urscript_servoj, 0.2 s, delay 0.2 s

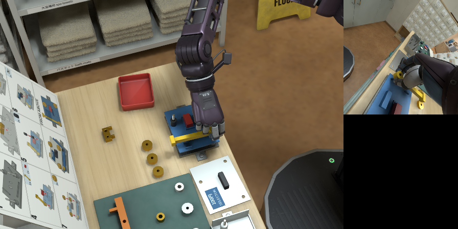R joints 104 44 -108 101 123 -51 -44, 471 -66 912, 0 0 -100, 4 100 0, 12, tips 13 28 104, 20 53 105, 6 51 105, -8 34 51, -17 33 46. Torso joints 569. Base. Camera 766 552 1923, -18 -56 -81, -94 34 -3
servoj([1.8143, 0.7675, -1.8784, 1.7623, 2.1550, -0.8869, -0.7683])
rq_move(217)
set_thumb([0.013, 0.028, 0.104])
set_index([0.020, 0.053, 0.105])
set_middle([0.006, 0.051, 0.105])
set_ring([-0.008, 0.034, 0.051])
set_little([-0.017, 0.033, 0.046])
set_torso([0.569])
set_base([0.000, 0.000, 0.0000])

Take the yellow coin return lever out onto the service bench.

servoj([1.9311, 0.8007, -1.8837, 1.7798, 2.1824, -0.9214, -0.6547])
rq_move(255)
set_thumb([0.014, 0.038, 0.101])
set_index([0.019, 0.046, 0.103])
set_middle([0.005, 0.046, 0.103])
set_ring([-0.008, 0.034, 0.048])
set_little([-0.018, 0.034, 0.043])
set_torso([0.568])
set_base([0.000, 0.000, -0.0004])
